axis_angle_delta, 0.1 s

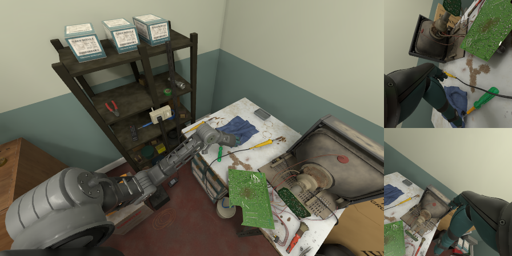R 586 -112 1385, 0 0 -100, 100 0 0, 96, tips 15 -12 123, 21 106 124, 4 106 125, -13 107 122. L 606 306 908, 41 35 -84, -67 74 -3, 96, tips 15 12 123, 21 -106 124, 4 -106 125, -13 -107 122. Base. Head 55 50. Camera 204 63 1550, 37 53 -77, 82 -57 0

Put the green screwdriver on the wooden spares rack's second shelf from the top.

right position: 0.0 0.0 0.0
left position: -0.9 0.7 -1.4; rotation: 0.80 -0.38 -0.46 2.9
base: 0.0 0.0 0.0
